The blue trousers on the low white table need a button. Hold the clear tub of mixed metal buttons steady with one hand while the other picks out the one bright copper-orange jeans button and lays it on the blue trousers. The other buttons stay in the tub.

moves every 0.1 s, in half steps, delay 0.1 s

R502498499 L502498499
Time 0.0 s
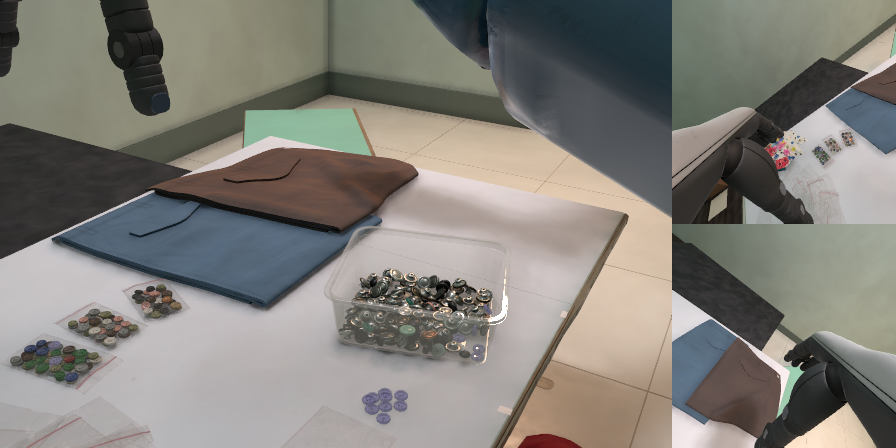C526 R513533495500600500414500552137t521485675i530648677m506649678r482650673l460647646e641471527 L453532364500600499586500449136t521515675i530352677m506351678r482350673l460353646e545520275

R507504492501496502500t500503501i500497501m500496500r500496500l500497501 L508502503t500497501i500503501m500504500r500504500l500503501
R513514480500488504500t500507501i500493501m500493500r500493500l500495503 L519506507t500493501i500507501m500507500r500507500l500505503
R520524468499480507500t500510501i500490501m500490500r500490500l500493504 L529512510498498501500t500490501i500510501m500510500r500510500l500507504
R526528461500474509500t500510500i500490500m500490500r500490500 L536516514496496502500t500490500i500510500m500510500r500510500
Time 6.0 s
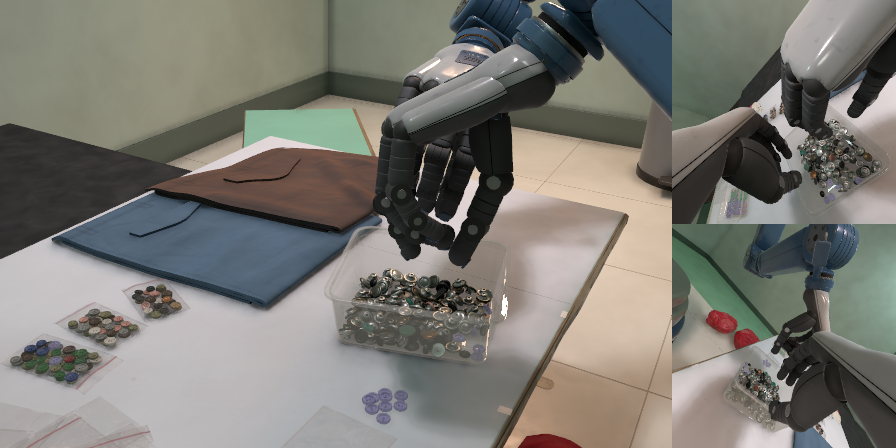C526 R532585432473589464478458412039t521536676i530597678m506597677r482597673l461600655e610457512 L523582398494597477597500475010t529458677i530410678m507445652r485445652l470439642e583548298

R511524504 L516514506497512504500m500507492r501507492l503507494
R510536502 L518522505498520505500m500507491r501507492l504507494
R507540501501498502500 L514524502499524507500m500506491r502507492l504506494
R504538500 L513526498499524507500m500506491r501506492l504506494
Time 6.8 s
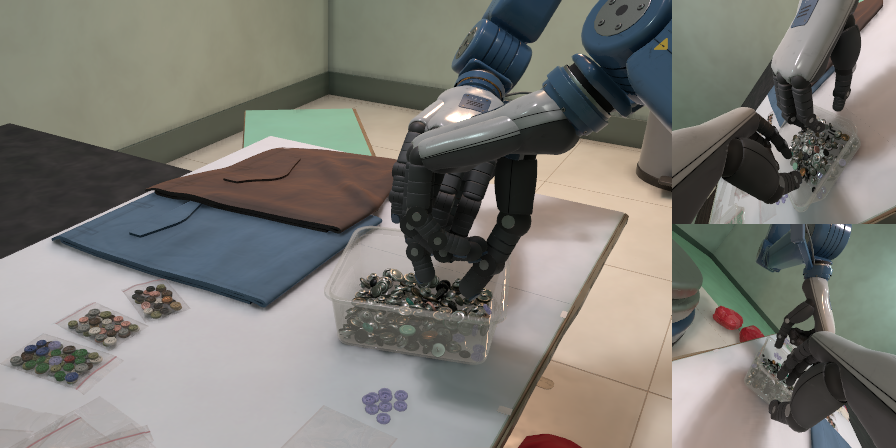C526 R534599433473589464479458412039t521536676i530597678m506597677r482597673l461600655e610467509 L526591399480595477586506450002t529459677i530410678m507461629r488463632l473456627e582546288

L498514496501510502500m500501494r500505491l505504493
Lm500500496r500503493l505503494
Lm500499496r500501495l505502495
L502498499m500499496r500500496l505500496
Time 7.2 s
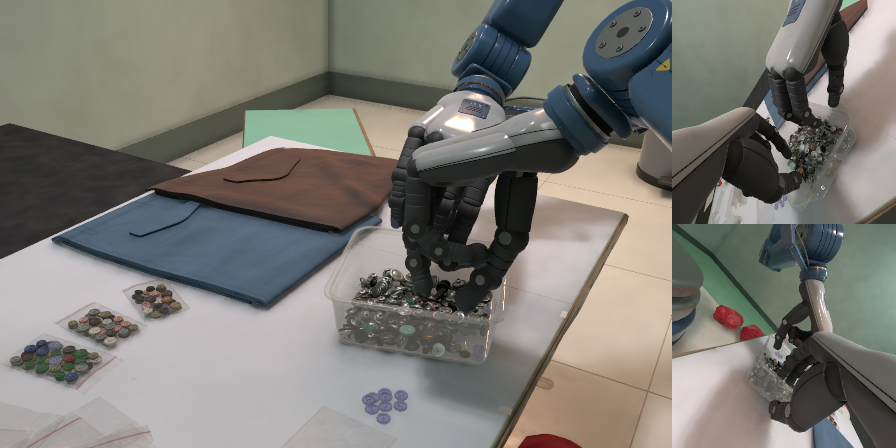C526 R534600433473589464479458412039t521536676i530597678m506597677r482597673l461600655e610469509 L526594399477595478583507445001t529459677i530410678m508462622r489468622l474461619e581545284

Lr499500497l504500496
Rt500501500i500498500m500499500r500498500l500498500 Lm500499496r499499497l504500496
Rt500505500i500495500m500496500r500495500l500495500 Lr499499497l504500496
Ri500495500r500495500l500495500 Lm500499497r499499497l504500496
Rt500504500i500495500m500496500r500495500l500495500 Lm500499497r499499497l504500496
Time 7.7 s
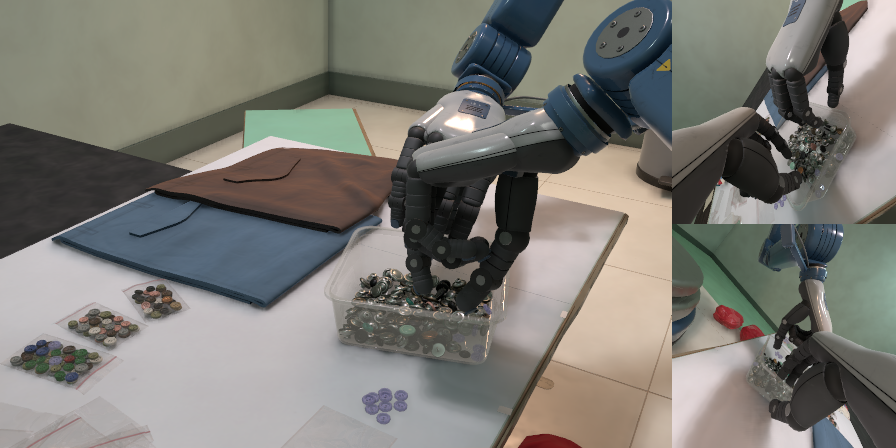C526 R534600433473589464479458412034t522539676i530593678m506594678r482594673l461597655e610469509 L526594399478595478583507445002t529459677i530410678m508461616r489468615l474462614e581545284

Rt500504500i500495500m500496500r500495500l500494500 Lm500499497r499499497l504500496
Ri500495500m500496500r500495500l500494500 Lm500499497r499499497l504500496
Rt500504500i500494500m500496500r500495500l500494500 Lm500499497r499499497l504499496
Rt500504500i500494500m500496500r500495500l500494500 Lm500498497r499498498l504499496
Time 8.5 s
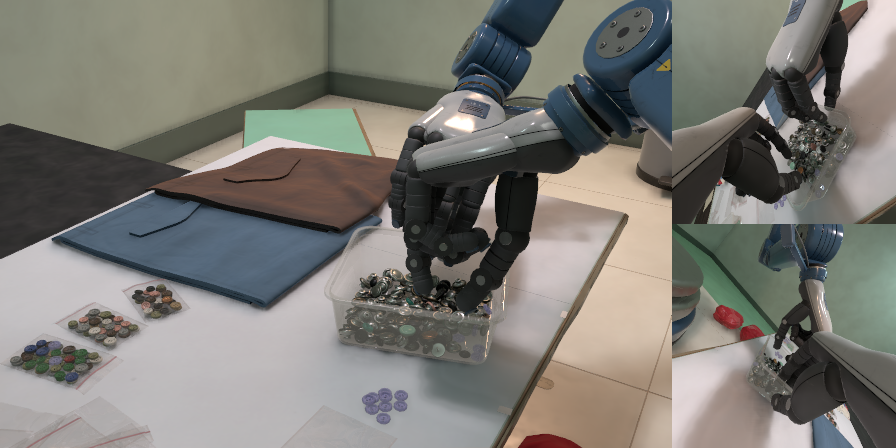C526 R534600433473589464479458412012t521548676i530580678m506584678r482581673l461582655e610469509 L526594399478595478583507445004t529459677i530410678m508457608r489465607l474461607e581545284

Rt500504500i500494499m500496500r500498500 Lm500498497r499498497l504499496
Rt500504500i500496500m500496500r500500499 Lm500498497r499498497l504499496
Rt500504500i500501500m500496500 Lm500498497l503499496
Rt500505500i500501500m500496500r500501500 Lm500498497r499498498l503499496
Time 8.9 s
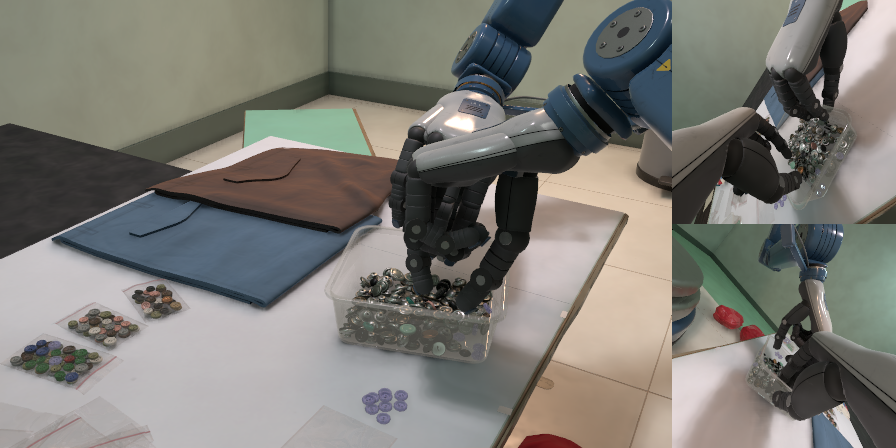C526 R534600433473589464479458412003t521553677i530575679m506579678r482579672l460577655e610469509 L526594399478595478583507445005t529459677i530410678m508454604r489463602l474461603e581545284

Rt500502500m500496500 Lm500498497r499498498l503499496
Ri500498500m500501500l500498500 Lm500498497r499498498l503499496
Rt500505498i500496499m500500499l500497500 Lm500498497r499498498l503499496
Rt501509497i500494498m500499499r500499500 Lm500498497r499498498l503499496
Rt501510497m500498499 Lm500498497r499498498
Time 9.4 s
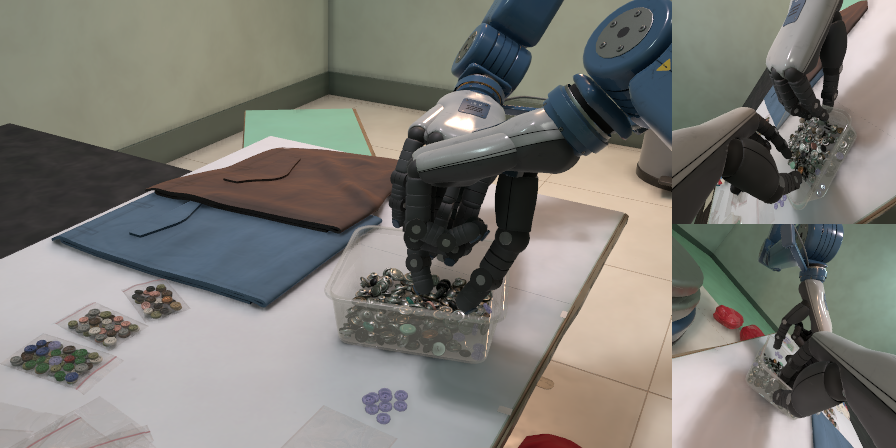C526 R534600433473589464479458412000t521555677i530575678m506577678r482580673l460575655e610469509 L526594399478595478583507445007t529459677i530410678m508451599r488461598l473460598e581545284

Ri499494498m500498499 Lm500498497r499498498l503499497
Rr500498499 Lm500498497r499498498l502499497
Lm500498497r499498498l502499497
Lm500498498r499498498l502499497
Lt500496500i500504500m500497498r499498498l502498497
Lm500497498r499498498l502498497
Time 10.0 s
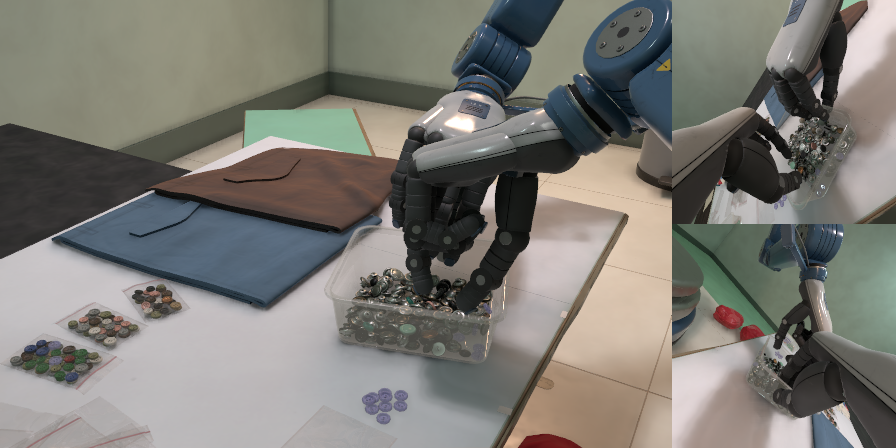C526 R534600433473589464479458412000t521556676i530574678m506577677r482579672l460574655e610469509 L526594399478595478583507445009t529458677i530410678m508447593r488457593l473458593e581545284

Li500503500m500497498r499498498l502498497
Lr499498498l502499497
Lr499498498l502499497
Lr499498498l502498497
Lr499497498l501498497
Ll501498497
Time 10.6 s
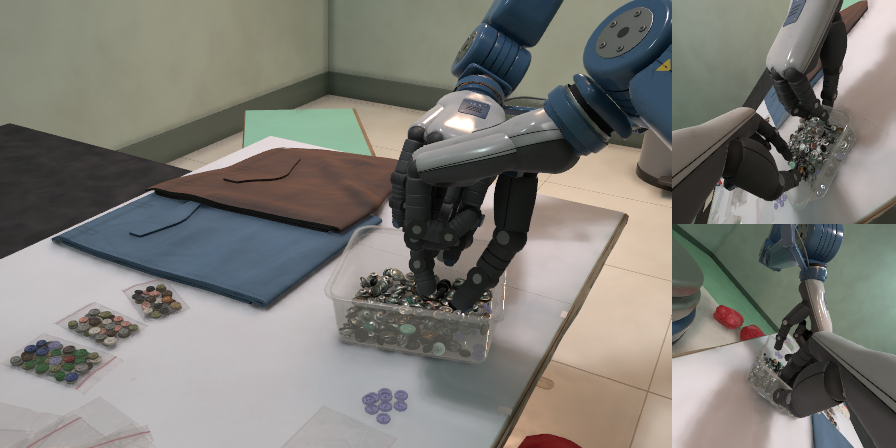C526 R534600433473589464479458412000t521556676i530574678m506577677r482579672l460574655e610469509 L526594399478595478583507445005t530455677i530414678m508443591r487453588l472454587e581545284

Lr499497498l501498497
Ll501498497
Lr499497498l501498497
Ll501498497
Lr499497498l501498497
L500500500r500499500l501499499
L497508499496502497500r500499500l501499499
L493516499495504494500r500499500l501499499e481494507
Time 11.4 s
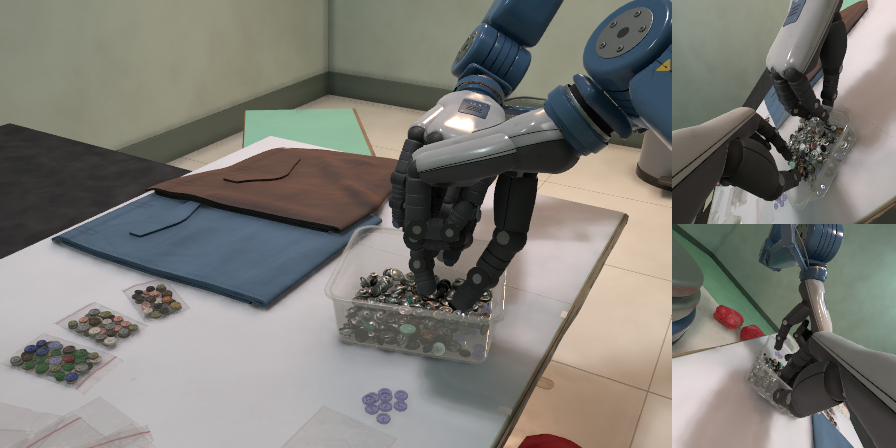C526 R534600433473589464479458412000t521556676i530574678m506577677r482579672l460574655e610469509 L526594399478595478583507445005t530455677i530414678m508443591r486448584l471450581e581545284

L490518498494504492500
L490516498493504490500
L494516496496504491500l501499499
L496516495497504493500
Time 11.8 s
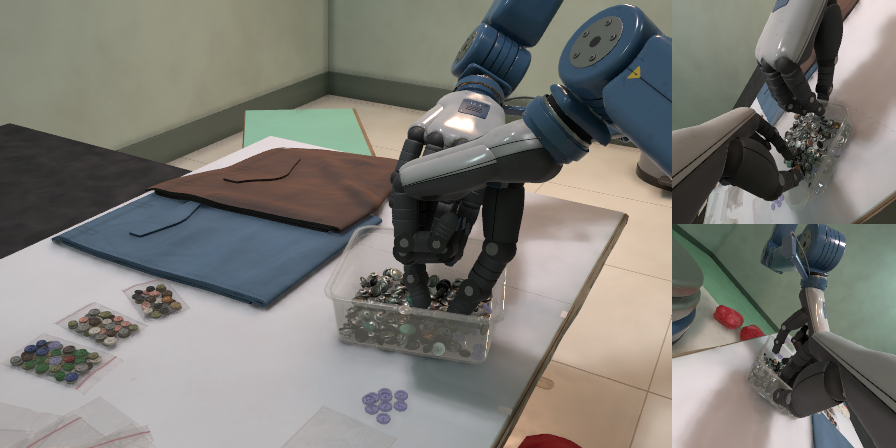C526 R534600433473589464479458412000t521556676i530574678m506577677r482579672l460574655e610469509 L524598398482595474582499442005t530455677i530414678m508443591r487447584l471450581e577544286

Lr499500500
L497500499l501499499
L500498500500500500500
hold
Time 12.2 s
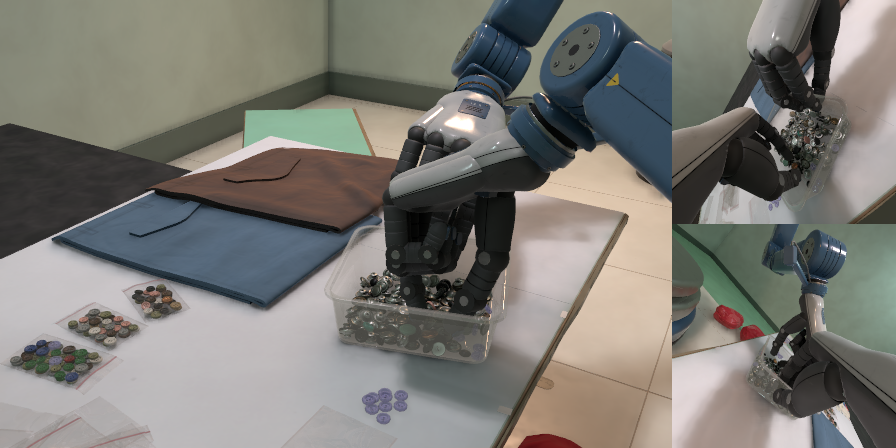C526 R534600433473589464479458412000t521556676i530574678m506577677r482579672l460574655e610469509 L524600398485595472581495441005t530455677i530414678m508443591r486447584l470448580e576543286

Ll501499499
hold
L499500498
L499504498l501499499
L498508496
L501510497
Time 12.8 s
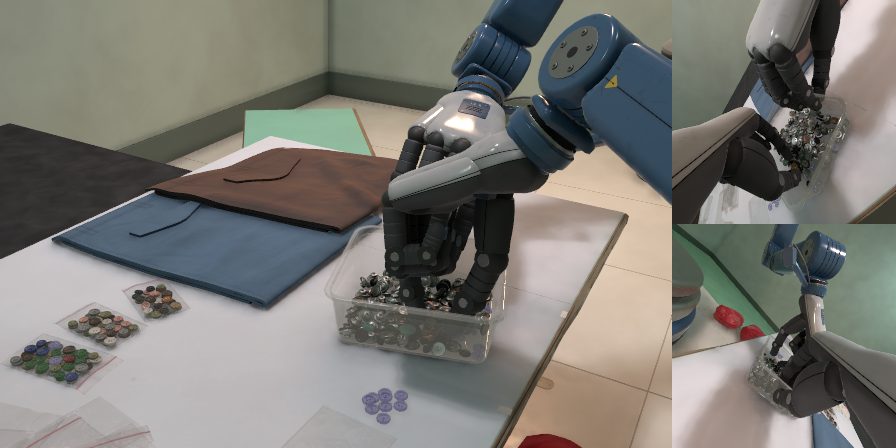C526 R534600433473589464479458412000t521556676i530574678m506577677r482579672l460574655e610469509 L524601398485595472581495441005t530455677i530414678m508443591r486447584l470447579e576543286

L501508497l500499499
L501506497500502500500
L498504496
Li501499500l501500500
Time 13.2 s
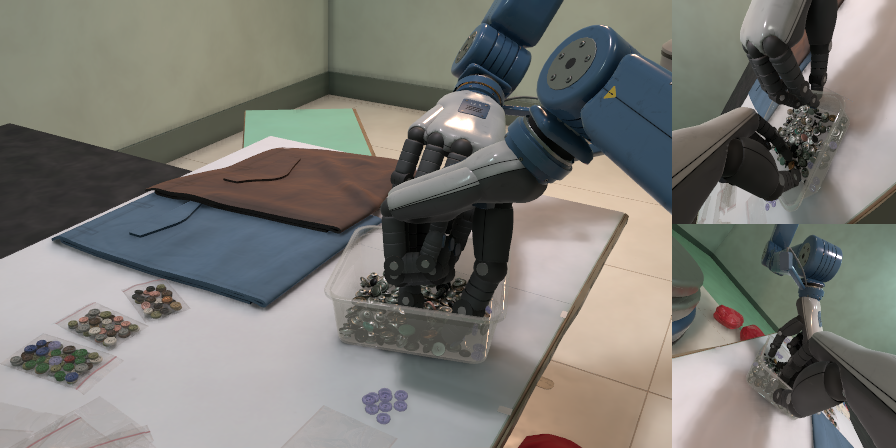C526 R534600433473589464479458412000t521556676i530574678m506577677r482579672l460574655e610469509 L523603397485595472580495441005t530455677i530414678m508443591r486447584l470446578e577543285

hold
Li501498501
Li500499501
L503500501i499500500
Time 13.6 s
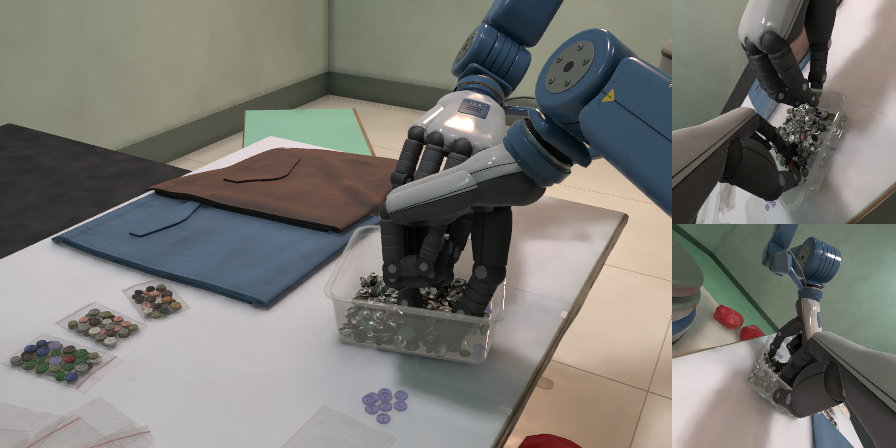C526 R534600433473589464479458412000t521556676i530574678m506577677r482579672l460574655e610469509 L523603397485595472580495440005t530455677i531414678m508443591r486447584l470446578e576543285

L503502501502498499500
L503502501
hold
Li500501500
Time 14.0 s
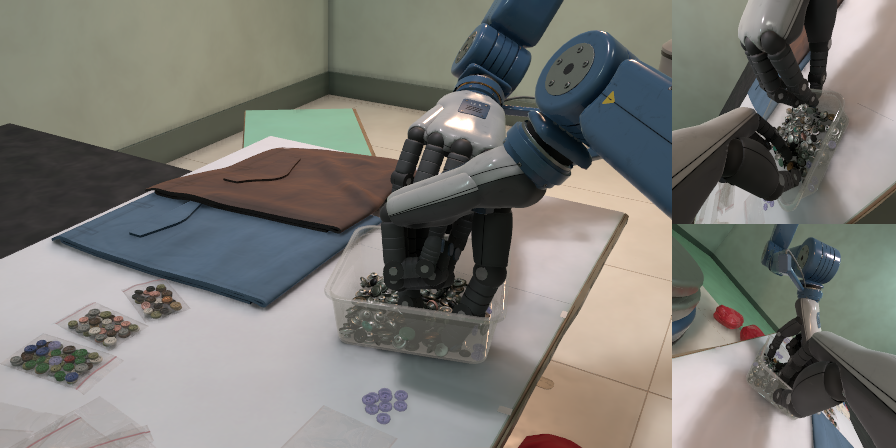C526 R534600433473589464479458412000t521556676i530574678m506577677r482579672l460574655e610469509 L524604397486595473581495441005t530455677i530414678m508443591r486447584l470446578e577543285

hold
Li501500500
Lt500499501i501502500
hold
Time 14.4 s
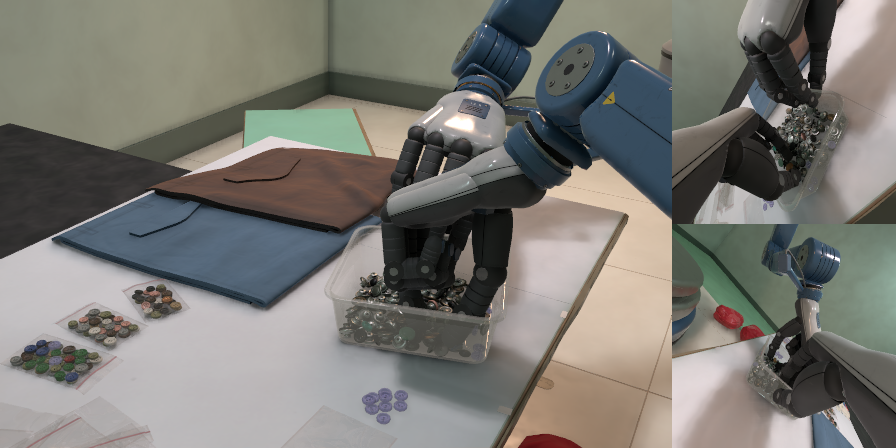C526 R534600433473589464479458412000t521556676i530574678m506577677r482579672l460574655e610469509 L524604397486595473581495441005t530455677i530414678m508443591r486447584l470446578e577543285

hold
Lt500497500i500501500
Lt500497500i499501500
Lt500497500i499501500
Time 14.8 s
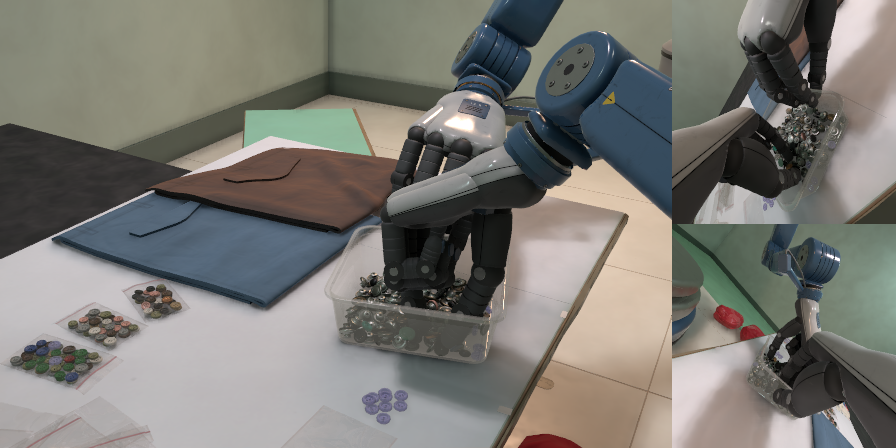C526 R534600433473589464479458412000t521556676i530574678m506577677r482579672l460574655e610469509 L524604397486595473581495441003t530453678i531416678m508443591r486447584l470446578e577543285

Lt500496500i500501500
Lt501496499i500502500
Lt501495499
hold
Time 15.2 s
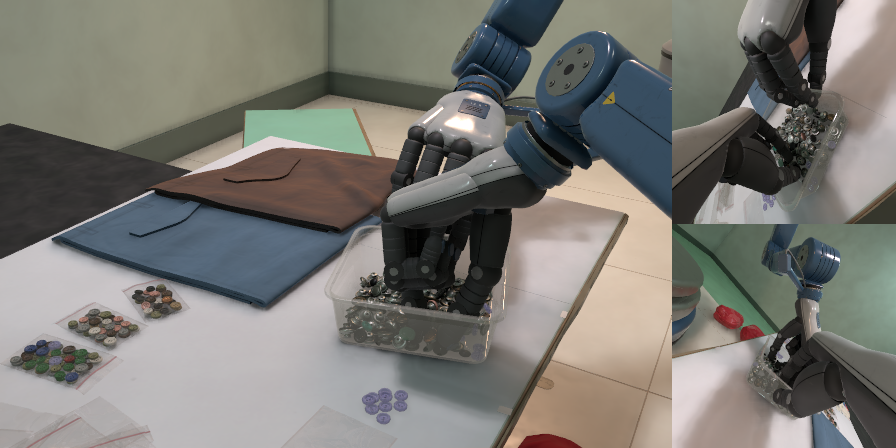C526 R534600433473589464479458412000t521556676i530574678m506577677r482579672l460574655e610469509 L524604397486595473581495441000t530449678i530417678m508443591r486447584l470446578e577543285

Lt500499500i500501500
Li500501500
Lt500501500i500502500
L500496500
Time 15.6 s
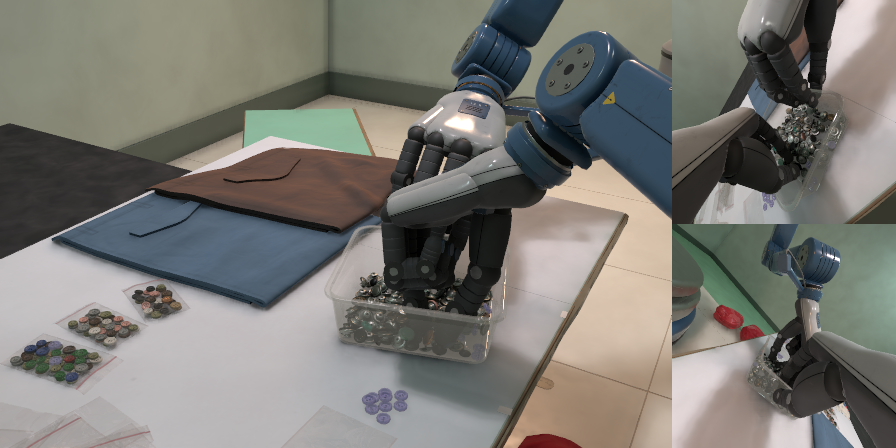C526 R534600433473589464479458412000t521556676i530574678m506577677r482579672l460574655e610469509 L524604397486595473581495441000t530447677i530419678m508443591r486447584l470446578e577543285

L500494500i500502499
L500490500i500499500
Rt500509497r500499500 L503488501i500499500
L503486501
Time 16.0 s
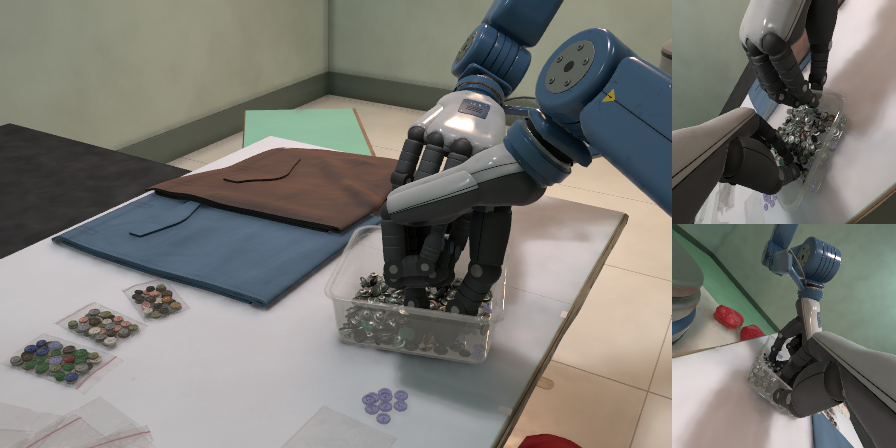C526 R534600433473589464479458412000t521556676i530574678m506577677r482579672l460574655e610469509 L523603397486595473581495441000t530447677i530420678m508443591r486447584l470446578e577543285

L501484502t499500500
L501488502
L501494502
hold
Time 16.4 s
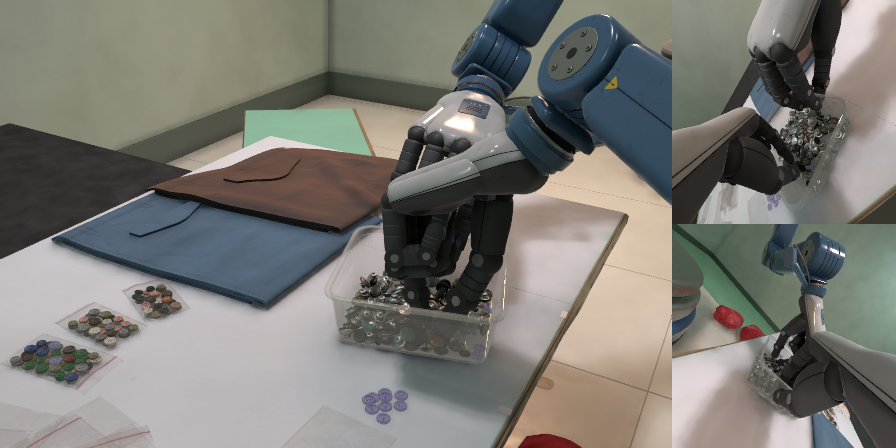C526 R534600433473589464479458412000t521556676i530574678m506577677r482579673l460574655e610469509 L524601398486595473581495441000t530447677i530419678m508443591r486447584l470446578e577543285

hold
Lt501501500i500498500
hold
Lt501501500
Lt500502500i500498500
hold
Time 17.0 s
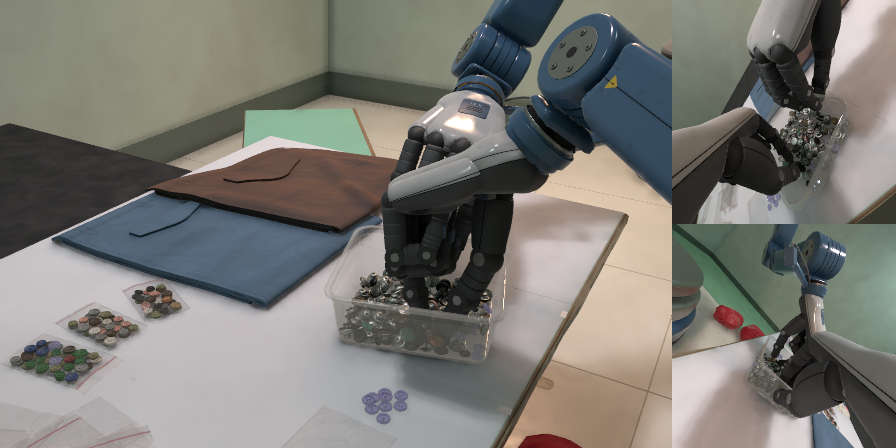C526 R534600433473589464479458412000t521556676i530574678m506577677r482579673l460574655e610469509 L524601398486595473581495441000t530449677i530417678m508443591r486447584l470446578e577543286

Lt500502500
Lt500502500i500498500
Lt500503500
hold
Lt500503500i500498500
Lt500503500
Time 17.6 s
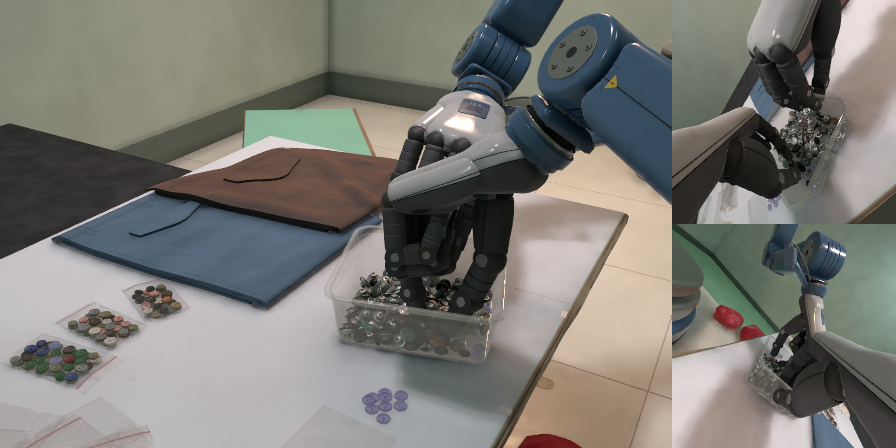C526 R534600433473589464479458412000t521556676i530574678m506577677r482579673l460574655e610469509 L524601398486595473581495441003t530453677i530415678m508443591r486447584l470446578e577543286

Lt500503500
L501496497500498500500i500498500
L502496495502488499500
L500496491506478499500
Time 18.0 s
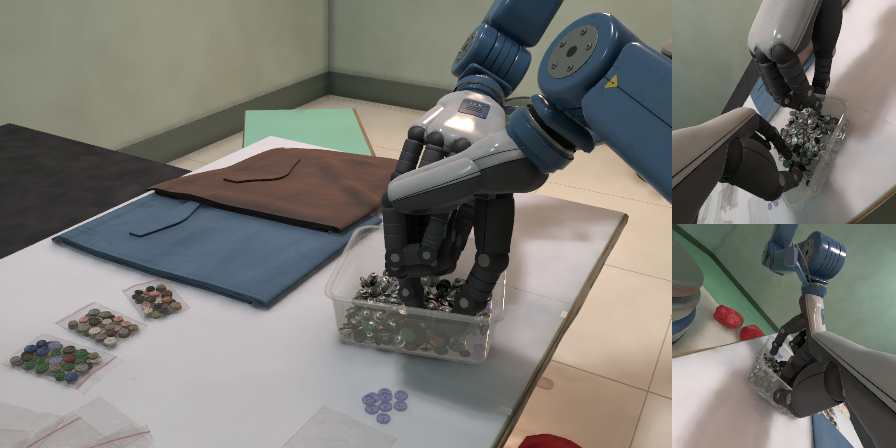C526 R534600433473589464479458412000t521556676i530574678m506577677r482579673l460574655e610469509 L524600397486595473582495442007t530456677i530412678m508443591r486447584l470446578e577543286

L501496488508470498500i500498500e523512511
L502496486510466497500
L501496488507468497500i500499500
L502496490505472497500
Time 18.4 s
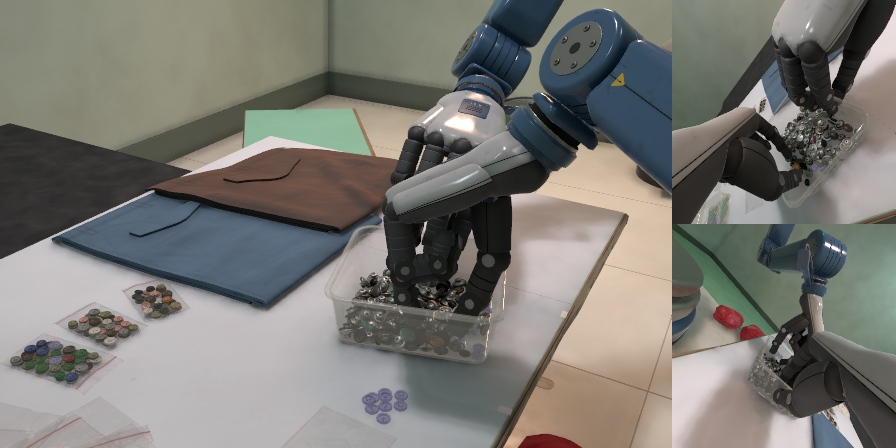C526 R534600433473589464479458412000t521556676i530574678m506577677r482579673l460574655e610469509 L524600395494597477592497462008t530456677i530410678m508443591r486447584l470446578e582546287

L502496495502484499500
hold
hold
Lt500499500i500502500
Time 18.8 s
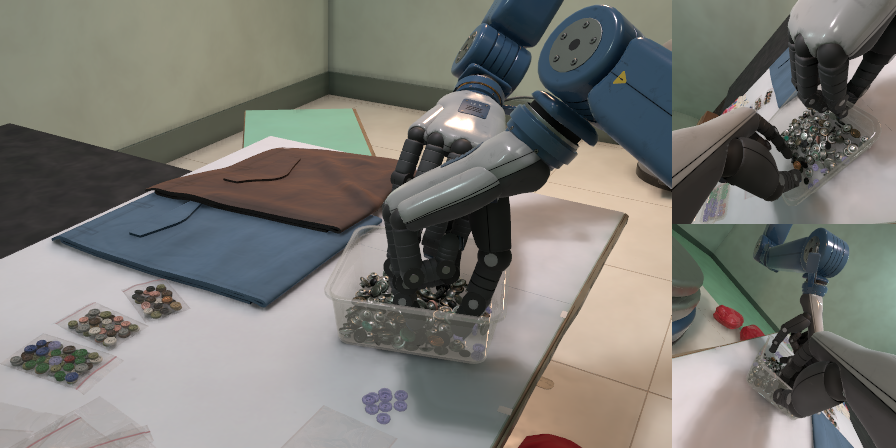C526 R534600433473589464479458412000t521556676i530574678m506577677r482579673l460574655e610469509 L525600394497598479596496471008t530456677i530410678m508443591r486447584l470446578e586547289

hold
hold
Li500502500
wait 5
L504506500500504509500
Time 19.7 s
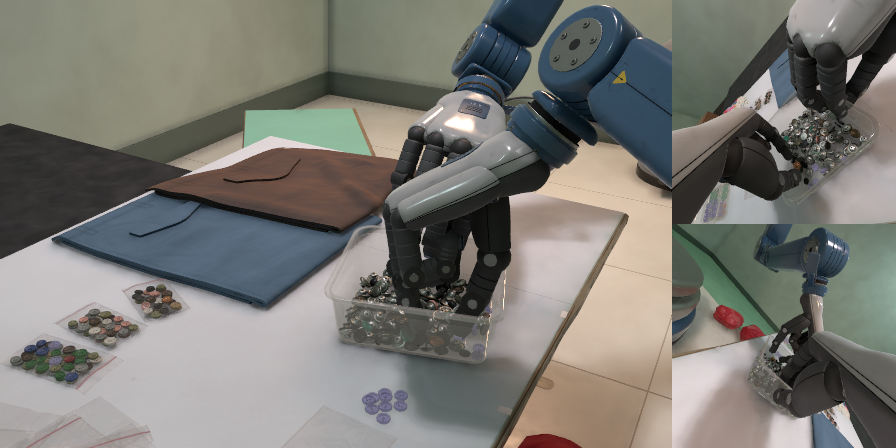C526 R534600433473589464479458412000t521556676i530574678m506577677r482579673l460574655e610469509 L525600394497598478596496471006t530455677i530414678m508443591r486447584l470446578e585547289

L508512503501508515500
L509516500500506513500
L504512498502500508500
L501510497503498505500
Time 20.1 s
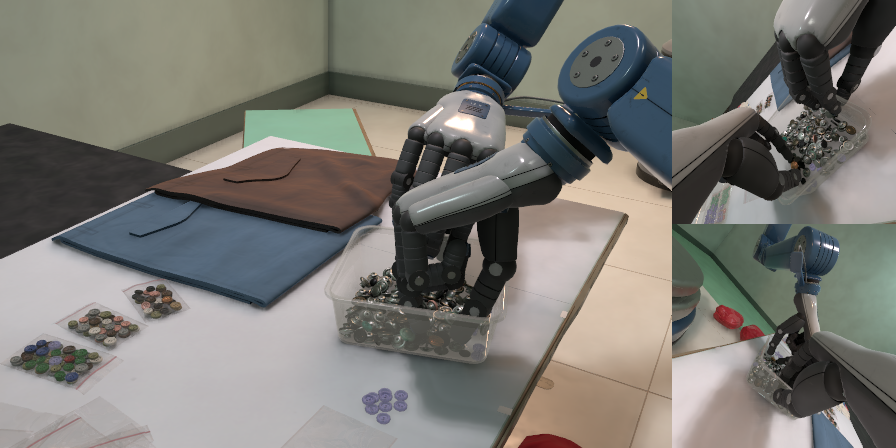C526 R534600433473589464479458412000t521556676i530574678m506577677r482579673l460574655e610469509 L525602394489597478594503467005t530455677i530414678m508443591r486447584l470446578e587547287

L500508500502498504500
hold
L502500499501500502500
hold
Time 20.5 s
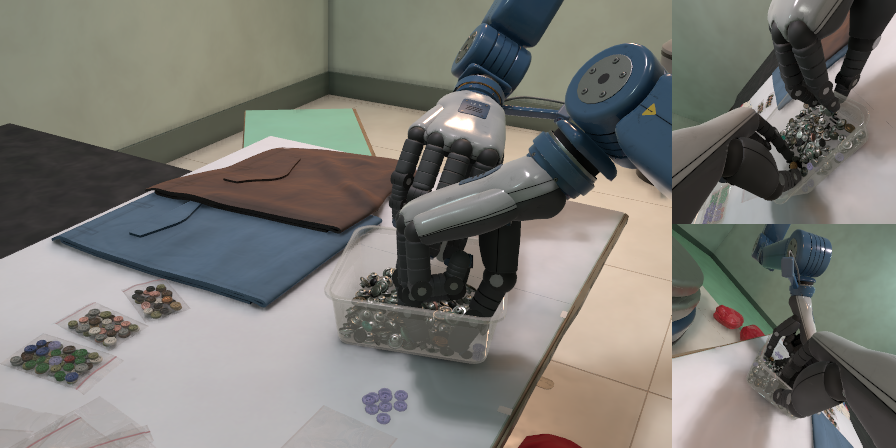C526 R534600433473589464479458412000t521556676i530575678m506577677r482579673l460574655e610469509 L525604394487597479595506469005t530455677i530414678m508443591r486447584l470446578e588548287

hold
L504498498503498510500
L507498497506496522500e516500488
L512498497507496528500e523502487
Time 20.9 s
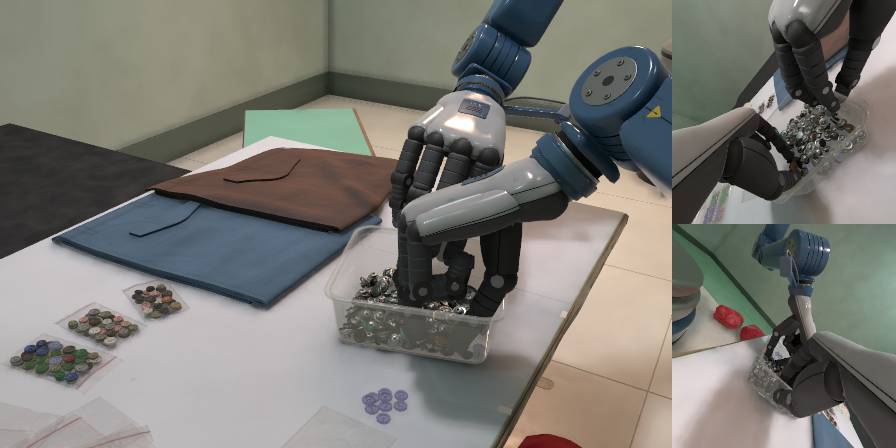C526 R534600433473589464479458412000t521557676i530575678m506577677r482579673l460574655e610469509 L525604394484597480595509469005t530455677i530414678m508443591r486447584l470446578e589548286

Rt500508498i500494498r501497499 L511498495507494528500t501500501e524504490
L509500496504496518500
Lt500502501
Lt501502500
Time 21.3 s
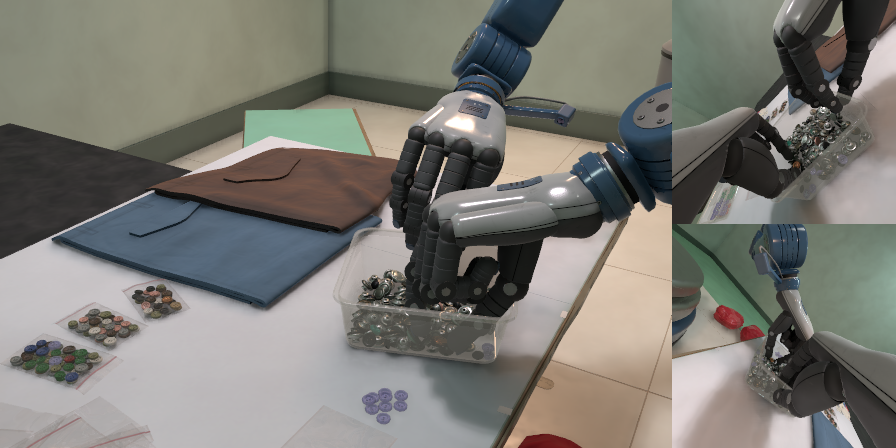C526 R534600433473589464479458412000t521556677i530574678m506577677r482580673l460574655e610469509 L526603394469593484593526473003t531453677i530414678m508443591r486447584l470446578e594548284

hold
Li500502500
hold
hold
